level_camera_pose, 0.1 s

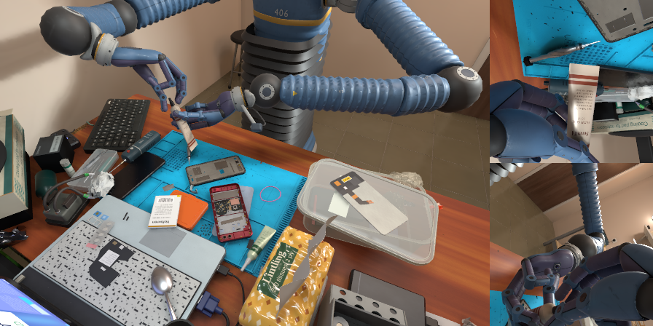R -179 345 576, 41 89 -18, 86 -31 39, 23, tips 15 23 144, 23 61 142, 6 61 142, -9 32 70. L -164 382 568, -87 -23 -44, 42 -79 -44, 20, tips 16 -20 144, 24 -59 141, 7 -51 143, -9 -36 58. Camera 521, 1 69 72, 100 -1 0
R455586394541589482586469539023t500500500i500500500m500500500r500500500 L459596392413477456542421456020t500500500i500500500m500500500r500500500

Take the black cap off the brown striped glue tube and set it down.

R455586394541589481591460507023i500501500r500500501 L459595392413478456542421456005t498494500m499508496
